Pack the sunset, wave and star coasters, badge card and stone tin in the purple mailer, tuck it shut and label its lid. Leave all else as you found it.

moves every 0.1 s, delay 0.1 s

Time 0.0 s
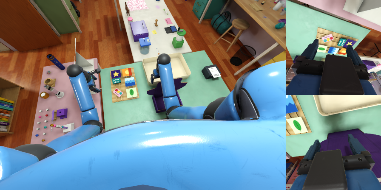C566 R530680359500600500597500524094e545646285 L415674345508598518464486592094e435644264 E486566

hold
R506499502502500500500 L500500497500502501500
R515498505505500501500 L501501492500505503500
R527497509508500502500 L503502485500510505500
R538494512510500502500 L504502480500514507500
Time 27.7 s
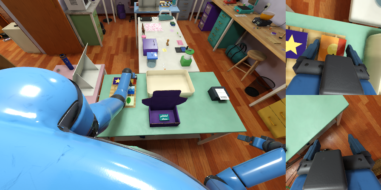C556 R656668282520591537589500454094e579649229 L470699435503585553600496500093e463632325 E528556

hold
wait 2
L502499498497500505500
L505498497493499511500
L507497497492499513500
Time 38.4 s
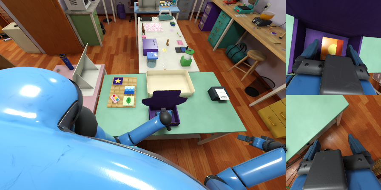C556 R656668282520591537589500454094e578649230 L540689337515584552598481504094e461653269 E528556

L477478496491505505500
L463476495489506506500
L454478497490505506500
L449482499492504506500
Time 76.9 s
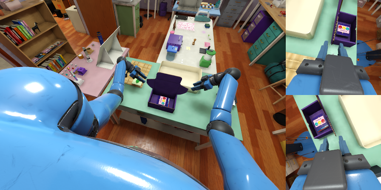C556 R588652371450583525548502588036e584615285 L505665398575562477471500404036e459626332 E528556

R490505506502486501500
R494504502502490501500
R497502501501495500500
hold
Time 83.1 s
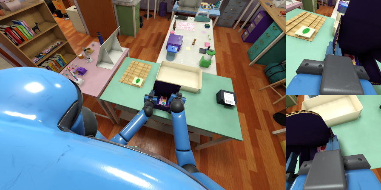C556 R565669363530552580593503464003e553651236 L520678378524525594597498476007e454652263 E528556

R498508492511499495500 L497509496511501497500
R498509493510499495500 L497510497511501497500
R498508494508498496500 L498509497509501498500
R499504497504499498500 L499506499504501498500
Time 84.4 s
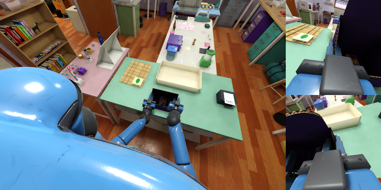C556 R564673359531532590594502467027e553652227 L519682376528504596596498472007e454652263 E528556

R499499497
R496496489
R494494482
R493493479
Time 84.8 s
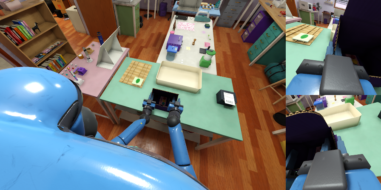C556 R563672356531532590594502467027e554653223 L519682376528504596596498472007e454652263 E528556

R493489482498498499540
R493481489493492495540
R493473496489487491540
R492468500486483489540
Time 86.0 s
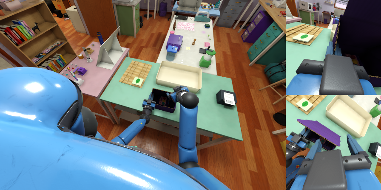C556 R550640356499574568582461543086e553644256 L519682376528504596596498472007e454652263 E528556

R489492524483480485500
R488499527483480485500
R488504529483481485500
R488512530483481485500
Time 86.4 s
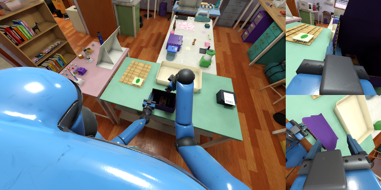C556 R545637367501589546554461574086e549630278 L519682376528504596596498472007e454652263 E528556

R488519530484481485500
R489523513489487490500
R490524488494495497500
R493524478496499500500
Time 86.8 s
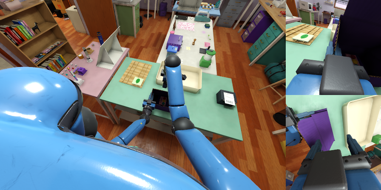C556 R540646374509596528529471591086e545623284 L519682375528504596596498472007e454652262 E528556

R496522483496500501500
R497523489496501502500
R498526492496501502495
R498526494496500501500
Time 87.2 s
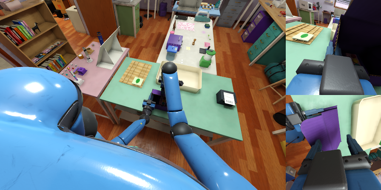C556 R538654368507597523529476593085e545626282 L519683376528504596596499472007e454652263 E528556

R498525494496500501485
R499523496496500501500
R501520500496500501482
R502518503496500501500
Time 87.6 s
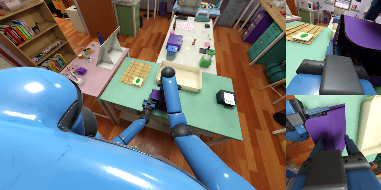C556 R537664366505599515530484594064e545627281 L519683376528505596596498472007e454652263 E528556

R502515504498500501486
R502512504499500501500
R502509504
R502507503500501500500
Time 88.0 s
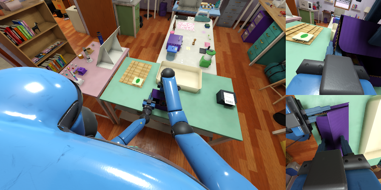C556 R538669368503599511529489595046e546625283 L519682376528505596596498472007e454652263 E528556

hold
hold
hold
L500499499501500500510
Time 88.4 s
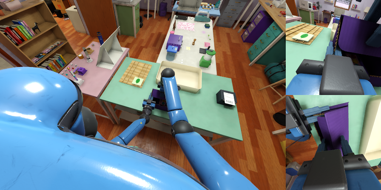C556 R538670368503599511530489595047e546625284 L519682376528505596596498472007e454652263 E528556

hold
hold
hold
hold
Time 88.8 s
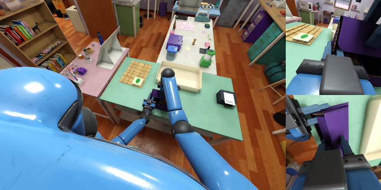C556 R538670368503599511530489595047e546625284 L519682376528504596596499472017e454652263 E528556

L496500489
L491499473
L489499463
L489498462
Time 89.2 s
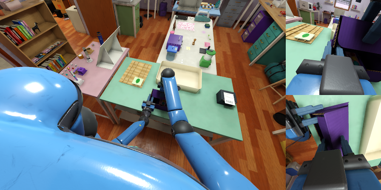C556 R538670368503599511530489595046e546625283 L517682368528504596596499472017e447651256 E528556

R500505498505500498500 L487493475
R499509495510500496500 L484487493
R498512493514501496500 L482484503
R498514493515501495500 L482483505
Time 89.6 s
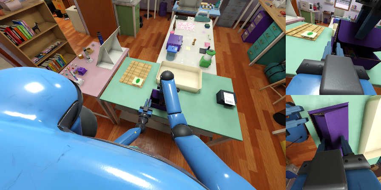C556 R537672367507598520529478593047e545632275 L510678360528504596596498472017e440649249 E528556

R498515493515500495500 L482483505
R499515494515500495500 L482483504
R499514495514500496500 L487488503
R499512496513500496500
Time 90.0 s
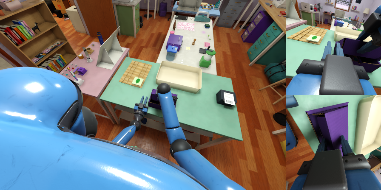C556 R537678364514590542527456586047e545642261 L503671362528504596596499472017e440647243 E528556

R500511497511501497500
R500510498509500497533
R500507499506500498500
hold
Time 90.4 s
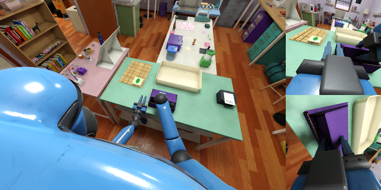C556 R536682362518582555524442578047e545645253 L502670362528504596596499472017e440647243 E528556

hold
hold
hold
hold
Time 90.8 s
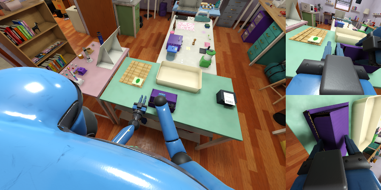C556 R536682362518581556524442578080e545646253 L502670362528504596596499472017e440647243 E528556

R498503494496500501500
R495506484490500503500
R495511484491500504500
R497516489
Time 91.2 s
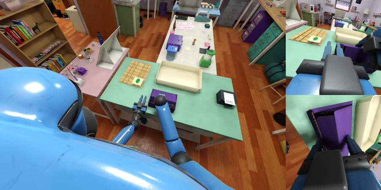C556 R535684358515586549526449582081e545645253 L502670362528504596596499472017e440647243 E528556

R498519493498500500500
R499518495
R499515497
R499512498
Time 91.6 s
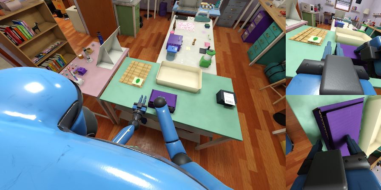C556 R534691356515587547526451583080e545646251 L502670362528504596596499472017e440647243 E528556

R500508498
R500505499
R500499498
R499492496
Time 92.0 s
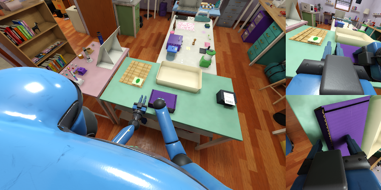C556 R534694355515587547526451583080e546646250 L502670362528504596596499472017e440647243 E528556

R497481490
R494473483
R495478485
hold
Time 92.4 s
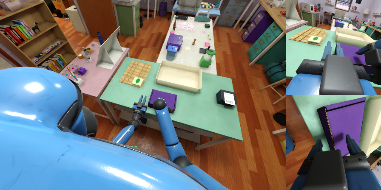C556 R533686351515587546526451583080e546647247 L502670362528504596596499472017e440647243 E528556

hold
R500500501
hold
hold
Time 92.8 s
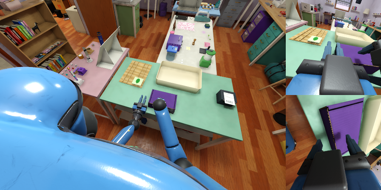C556 R532684349515587546526452584080e546648247 L502670362528504596596499472017e440647243 E528556

hold
R499499500
hold
hold
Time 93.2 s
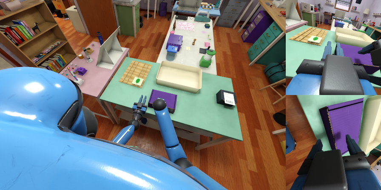C556 R532684349515587546526451583080e546648247 L502670362528504596596499472017e440647243 E528556

R509497495
R519493489
R530490482
R539488477
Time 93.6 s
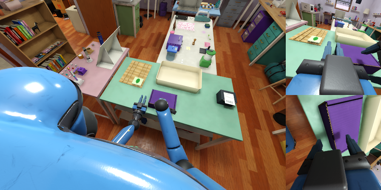C556 R537682346515587546526452584080e549649242 L502670362528504596596499472017e440647243 E528556

R542487475
R542487475
R541487475
R540487476
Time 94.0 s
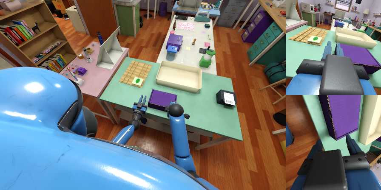C556 R556676335514587546526451583080e553652232 L502670362528504596596499472017e440647243 E528556

R536488479
R530491483
R522493487
R515495491
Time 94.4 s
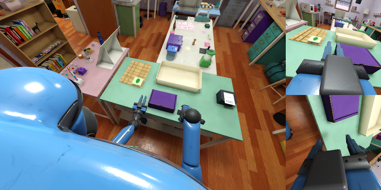C556 R569672327514587546526451583080e555652227 L502670362528504596596499472017e440647243 E528556

R507497496
hold
R500500500
hold
B500500501
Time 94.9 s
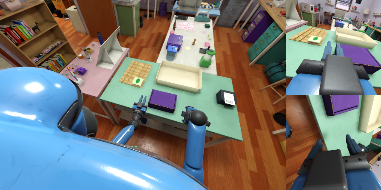C556 R573671325515587546526452583080e555652226 L502670362528504596596499472017e440647243 E528556

B503503510
B508508525
B512513540
B516516553
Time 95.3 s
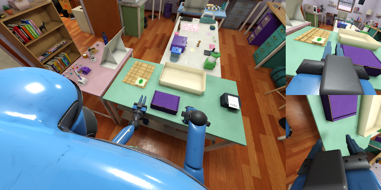C556 R573670325514587547526451583080e554652227 L502670362528504596596499472017e439647244 E528556

L498501503 B518519562
B519520564
B517519561
B515516554
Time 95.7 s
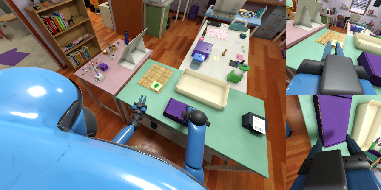C556 R573671325515588546526452584080e555652225 L502670361528504596596499472017e440647242 E528556

B512513542
B507508526
B502503510
hold
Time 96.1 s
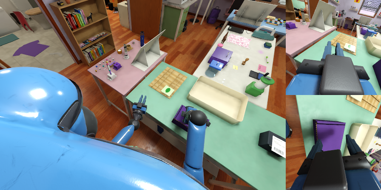C556 R574671324515588546526452584080e556652225 L502670361528504596596498472017e441647242 E528556

hold
hold
hold
hold
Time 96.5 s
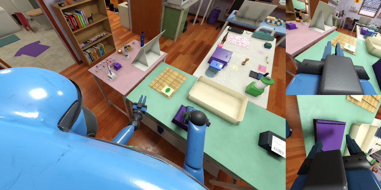C556 R573671325515587546526451583080e555652226 L502670362528504596596499472017e440647243 E528556

hold
hold
hold
R515502493501502499460 L515499496499505507483
